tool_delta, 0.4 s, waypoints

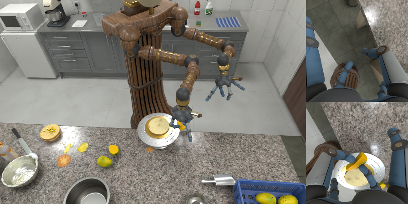R 136 1056 824, 1 100 0, -92 1 -38, 23, tips 0 -21 162, 121 0 175, 0 21 162, -128 0 171. L 494 1059 1094, 17 94 -30, 21 -34 -92, 46, tips 0 33 179, 146 0 158, 0 -33 179, -146 0 158. Camera 2132, -3 71 71, 100 5 0

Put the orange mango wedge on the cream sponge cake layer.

R421582497499499506485t500502498i501500500m500496497r496500497 L500500500500500500499t500500500i500500500m500500500r500500500
